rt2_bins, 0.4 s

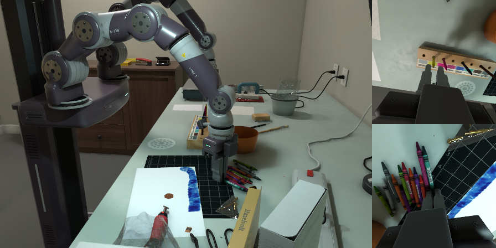R 529 -276 14, 0 0 -100, -64 -77 0, 7. L 461 145 129, 0 1 -100, 0 -100 -1, 16. Base. Camera 539 -1031 442, -13 93 -34, 99 13 -1

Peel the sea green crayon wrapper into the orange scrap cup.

0 127 129 145 130 128 130 239 128 128 128 128 128 128 213 128 128 128
